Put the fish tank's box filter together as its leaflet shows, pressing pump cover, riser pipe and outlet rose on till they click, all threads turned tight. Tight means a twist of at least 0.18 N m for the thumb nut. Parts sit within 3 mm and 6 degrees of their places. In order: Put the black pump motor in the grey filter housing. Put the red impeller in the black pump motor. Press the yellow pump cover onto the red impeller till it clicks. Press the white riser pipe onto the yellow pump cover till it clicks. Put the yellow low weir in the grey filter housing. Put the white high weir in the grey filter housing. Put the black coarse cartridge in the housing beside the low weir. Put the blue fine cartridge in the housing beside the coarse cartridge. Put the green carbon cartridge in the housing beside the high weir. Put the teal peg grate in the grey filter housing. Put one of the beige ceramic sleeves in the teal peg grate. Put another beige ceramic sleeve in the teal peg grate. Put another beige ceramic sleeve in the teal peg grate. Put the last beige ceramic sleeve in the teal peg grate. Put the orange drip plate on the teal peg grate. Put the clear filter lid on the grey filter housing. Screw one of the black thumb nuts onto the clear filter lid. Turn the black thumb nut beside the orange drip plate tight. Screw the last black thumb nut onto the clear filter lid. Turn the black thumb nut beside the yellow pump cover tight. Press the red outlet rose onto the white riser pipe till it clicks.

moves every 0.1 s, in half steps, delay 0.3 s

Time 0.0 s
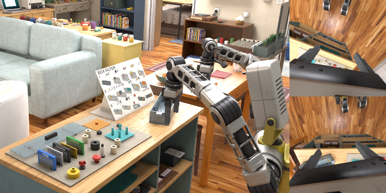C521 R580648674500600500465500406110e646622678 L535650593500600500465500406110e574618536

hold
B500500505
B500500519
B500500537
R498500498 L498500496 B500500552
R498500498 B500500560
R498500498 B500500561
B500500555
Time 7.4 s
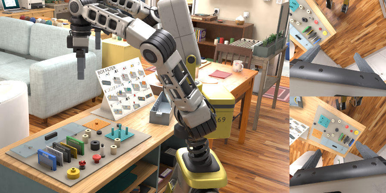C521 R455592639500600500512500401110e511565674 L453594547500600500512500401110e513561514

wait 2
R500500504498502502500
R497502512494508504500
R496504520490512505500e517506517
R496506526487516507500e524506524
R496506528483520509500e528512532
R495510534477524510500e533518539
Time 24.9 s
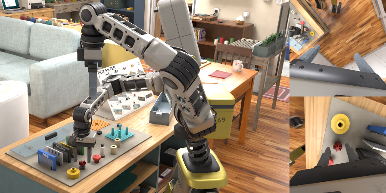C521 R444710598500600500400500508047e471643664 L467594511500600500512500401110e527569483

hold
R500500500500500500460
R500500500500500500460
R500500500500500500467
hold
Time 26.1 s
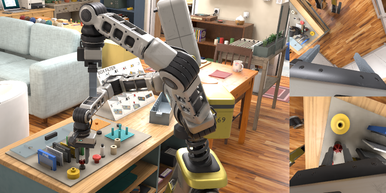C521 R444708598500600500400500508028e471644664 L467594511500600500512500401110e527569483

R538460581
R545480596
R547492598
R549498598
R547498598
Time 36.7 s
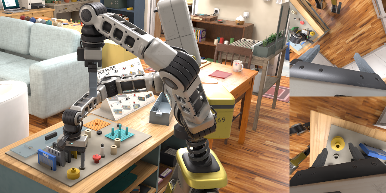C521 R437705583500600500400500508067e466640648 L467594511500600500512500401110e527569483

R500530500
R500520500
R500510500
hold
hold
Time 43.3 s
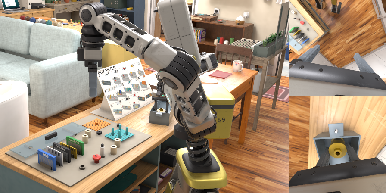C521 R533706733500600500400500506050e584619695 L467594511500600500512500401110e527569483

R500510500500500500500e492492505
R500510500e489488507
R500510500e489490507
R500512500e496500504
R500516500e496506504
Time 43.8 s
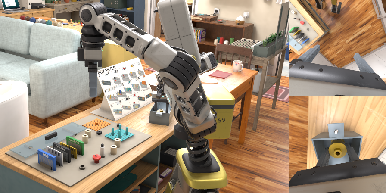C521 R533709734500600500400500506050e583619695 L467594511500600500512500401110e527569483

R500520500
R502522500
hold
R500518500
R500514500
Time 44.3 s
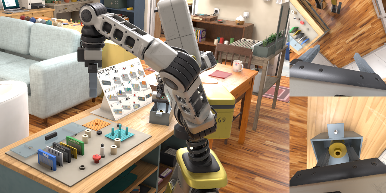C521 R533710734500600500400500506050e582618696 L467594510500600500512500401110e527569483

R500510500
R500504500
R500502500
hold
hold
R500502500500500500511
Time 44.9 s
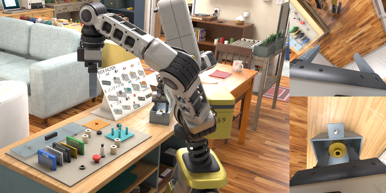C521 R533710734500600500400500506050e582617696 L467594511500600500512500401110e527569483

hold
hold
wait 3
R500476500
R498448498
R493424489e515472483
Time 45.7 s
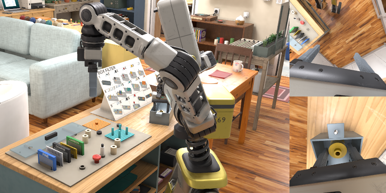C521 R533710734500600500400500506061e582617696 L467594511500600500512500401110e527569483

R478418476500500500497e513470483
R458434453e501472492
R439460433498500500494e490478503
R430482424e475488516
R426494422500500500496e468496524
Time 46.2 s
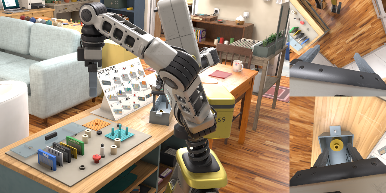C521 R531695731500600500400500506059e585611693 L467594511500600500512500401110e527569483

R426498420e460502529
R426498420500500500496e449506534
R426500420e441510538
R426500418498502500496e433516539
R428498418e429520537
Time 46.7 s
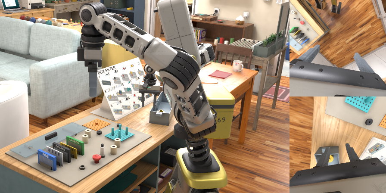C521 R512689711500600500400500506049e578608697 L467594511500600500512500401110e527569483

R430498416500500502496e421526534
R434498415
R437498413500500502496
R441500409
R443498407498502500500
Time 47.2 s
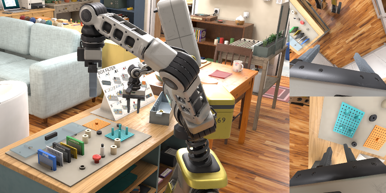C521 R495689691501600500400501507037e559613707 L467594511500600500512500401110e527569483

R449498406
R453498404
R458498400500500500500
R460500399
R462502399
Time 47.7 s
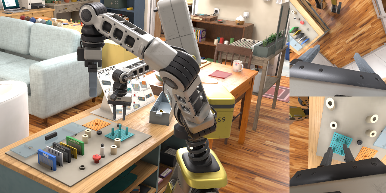C521 R478688666500600500400500507033e531622711 L467594511500600500512500401110e527569483

R464504401e394530444
R467520411e410526443
R474536426
R486542453
R494536479
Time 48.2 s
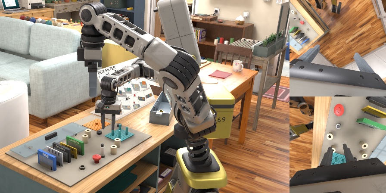C521 R467688639500600500400500508033e500633700 L467594511500600500512500401110e527569483

R498524496
R500512500
hold
R500500500
hold
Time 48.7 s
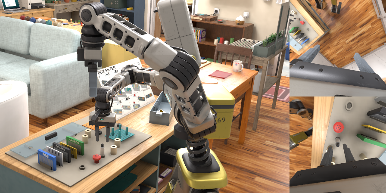C521 R462698625500600500400500508033e490639692 L467594511500600500512500401110e527569483

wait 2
R500514500
R500528500
R500538498
R500540498
R500538500
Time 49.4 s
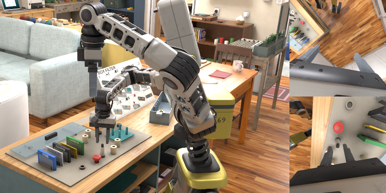C521 R462699625500600500400500508033e490639692 L467594511500600500512500401110e527569483

R500532500
R500524500
R500516500
R500508500
hold
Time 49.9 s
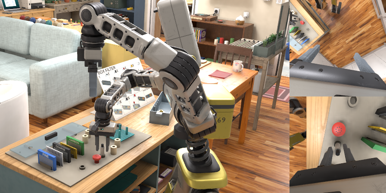C521 R462710625500600500400500507033e490643691 L467594511500600500512500401110e527569483

hold
R500500500500500500466
hold
hold
hold
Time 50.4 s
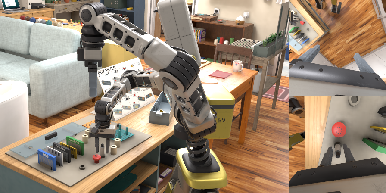C521 R462711625500600500400500507031e490644690 L467594511500600500512500401110e527569483

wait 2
R500478500
R502456506
R508444527
R518442550
R526454576
R533472591
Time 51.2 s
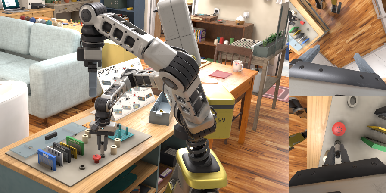C521 R462708625500600500400500507017e490642691 L467594511500600500512500401110e527569483

R537484597
R536488599
R541490597
R545490596
R547490594
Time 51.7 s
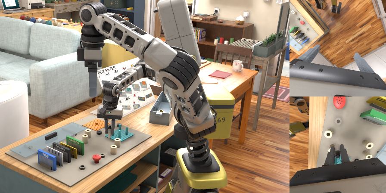C521 R470696646500600500400500508017e510632705 L467594511500600500512500401110e527569483

R551490594
R553490592e603460492
R557490589e602466484
R560490585e596466477
R564490585e589466471
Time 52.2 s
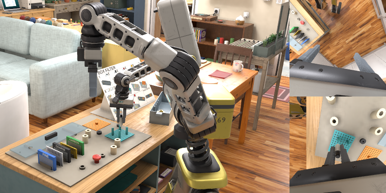C521 R482693672500600500400500507017e540618711 L467594511500600500512500401110e527569483

R566490581502498500500e579472466
R570490580
R570488578
R572490578
R572490578e553492464
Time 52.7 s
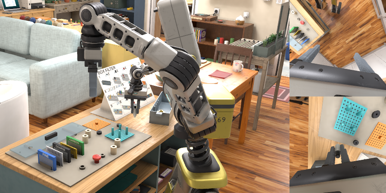C521 R499691696500600500400500507017e565609704 L467594511500600500512500401110e527569483

R572490578e543500469
R572492578e534502475
R570498576e523506482
R561514567
R548530554500498498500
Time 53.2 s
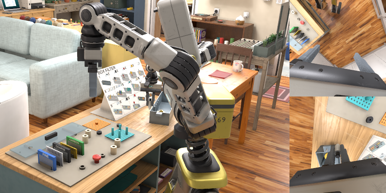C521 R516688715499600500400499507017e581605694 L467594511500600500512500401110e527569483

R528534532
R511528513
R504518502
R500508502
hold
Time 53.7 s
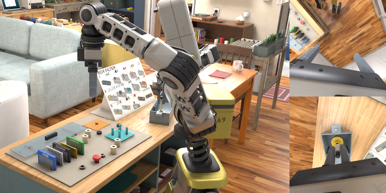C521 R532691733500600499400500506017e585608692 L467594511500600500512500401110e527569483

R500500500
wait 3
R500502500
R500504500
R500508498
R500510498
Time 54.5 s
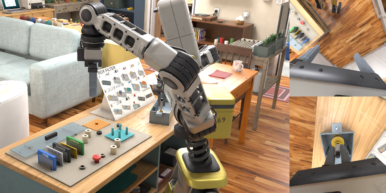C521 R533695733500600500400500506017e584609693 L467594511500600500512500401110e527569483

R500510500
R500510502
R500512500
R500512500
R500510500
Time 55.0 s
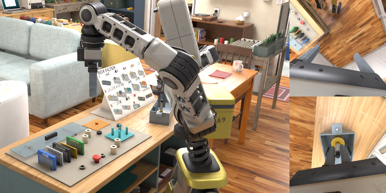C521 R533697733500600500400500506017e584610693 L467594511500600500512500401110e527569483

R500510500
R500514500
R500520500500500500500
R500522500e502516502
Re502516502
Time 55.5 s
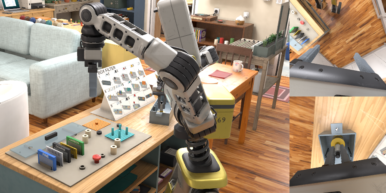C521 R533699733500600500400500506017e583611694 L467594511500600500512500401110e527569483

R500518500
R500514500
R500508500
R500504500
R500502500
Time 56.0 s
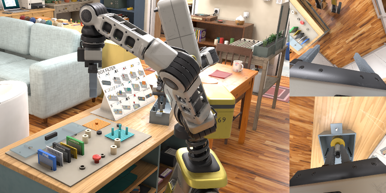C521 R533699733500600500400500506017e584612694 L467594510500600500512500401110e527569483

hold
hold
R500502500500500500511
hold
R500500500
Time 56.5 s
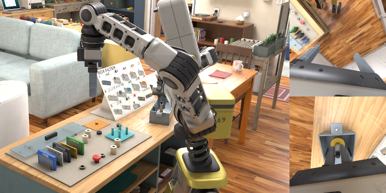C521 R533699733500600500400500506017e584612694 L467594511500600500512500401110e527569483

hold
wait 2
R500476500
R498448498
R493424491
R483416483500504500500
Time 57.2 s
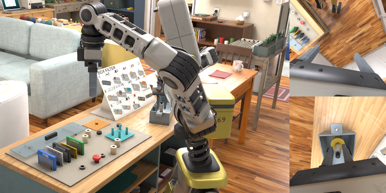C521 R533699733500600500400500506028e584612694 L467594511500600500512500401110e527569483

R461434461500520500500
R439462439500536500500e486478503
R425488428498544500500e475488516
R424504424498546500497e464490525
R424512424500546500500e455492531
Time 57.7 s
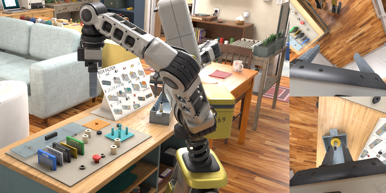C521 R529681729500600501401500512028e585603690 L467594511500600500512500401110e527569483

R424514424500544502500
R424512424500544502500
R424512426498546500500
R424512426498546500500
R424512424500546502497e423536540
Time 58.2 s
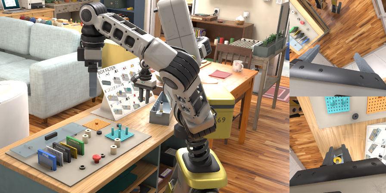C521 R506682706500600501416500555025e574600697 L467594511500600500512500401110e527569483

R424512424500546502500e415542536
R424510426500546502497e402548528
R424512426500546500500e400558524
R422510426500546500500
R424512424500546500500
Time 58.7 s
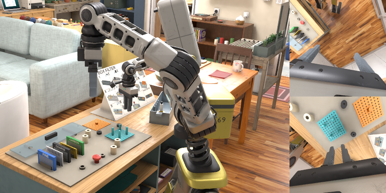C521 R487684688500600500443500582022e553607708 L467594511500600500512500401110e527569483

R424512424500546502500
R424512424500546502500
R424510424500546500500
R424512424500546500500
R424512424500546502500
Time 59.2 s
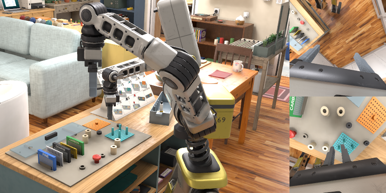C521 R466688667500600500483500598020e524625710 L467594511500600500512500401110e527569483

R424512424500544502500e412538441
R424512426500544500500
R424512426500546500500
R425516426500544502500
R433524433500532502500
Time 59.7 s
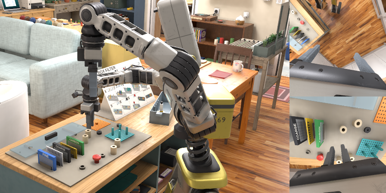C521 R443691644500600500529500596020e497641697 L467594511500600500512500401110e527569483

R442534441500522502500
R461536463
R481534484
R494524496
R498512498
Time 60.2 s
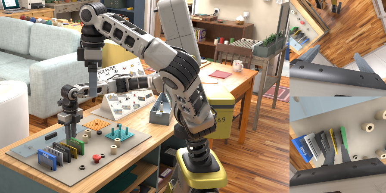C521 R426697626500600500557499582020e479647676 L467594511500600500512500401110e527569483

R498504500
hold
hold
hold
hold
R500510500
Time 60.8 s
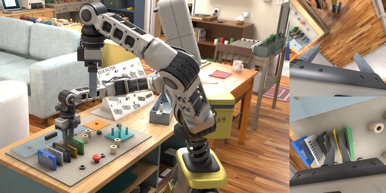C521 R424702625500600500557500582020e478649673 L467594511500600500512500401110e527569483

R500520500
R500524500
R500524500
R500518500
R500512500
hold
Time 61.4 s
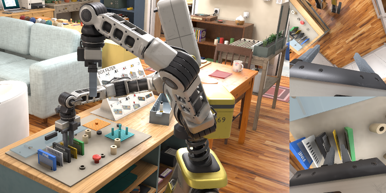C521 R424705625500600500557500582020e478650673 L467594511500600500512500401110e527569483

hold
R500500500500500500479
hold
hold
hold
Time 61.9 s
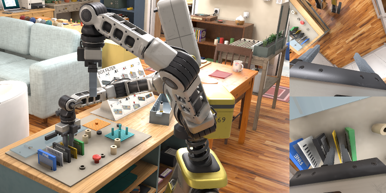C521 R424708625500600500557500582020e478652672 L467594511500600500512500401110e527569483

hold
hold
R500478500
R500454500
R502430504
R511418511
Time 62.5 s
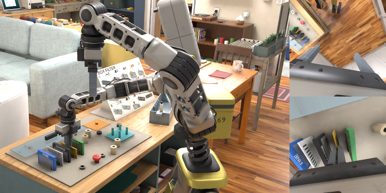C521 R424708625500600500557500582003e478652672 L467594511500600500512500401110e527569483

R530420530500498500500
R548436552500494498500
R563460567500494498500
R571480574500494498500
R574490578500492498500
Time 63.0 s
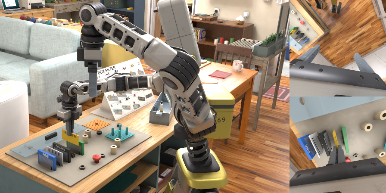C521 R427690628499600500557500582003e479645677 L467594511500600500512500401110e527569483

R574492578500492498500
R574494578500492500500
R574494578500492500500
R574492578498492498500
R574492576500492498500
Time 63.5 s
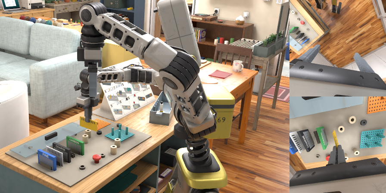C521 R445683648499600500551500586003e497639697 L467594511500600500512500401110e527569483

R572492578500494498500
R572492578500494500500
R572492578500492500500e612430505
R574492576500492500500
R572490576500494500500
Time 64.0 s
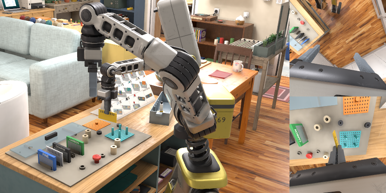C521 R466681669500600500545500589003e525624710 L467594511500600500512500401110e527569483

R572492578500492498500
R572492578500492498500
R572492578500494500500
R574490578502492500500e575480464
R574490578502492500500e567490465
